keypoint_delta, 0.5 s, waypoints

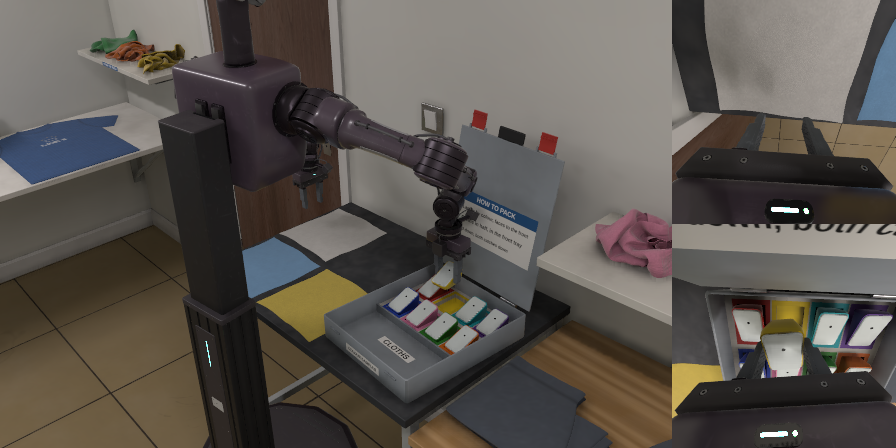R 230 1024 1583, 0 100 1, 68 0 -74, 49. L -145 1055 2114, 0 100 0, -77 0 -64, 51. Base. Camera 1137, -3 48 88, 100 6 0

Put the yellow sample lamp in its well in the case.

R512555494510500500491500496 L500500500496500497503500503 B500500500
